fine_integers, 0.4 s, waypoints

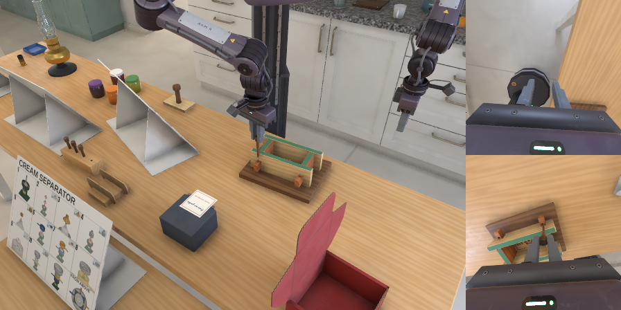R 405 -111 964, -4 3 -100, -75 -66 1, 14. L 408 341 971, -1 -1 -100, 81 -58 0, 34. Base. Camera 1306 -225 1666, -76 3 -65, 7 100 -4
40496,-11071,96385,-28483,12875,791,1445,40776,34092,97106,27914,14344,-183,3357,0,0,0

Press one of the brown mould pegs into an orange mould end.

40436,-11017,94270,-28465,12877,813,0,40774,34107,97099,27909,14338,-190,3357,0,-4,1
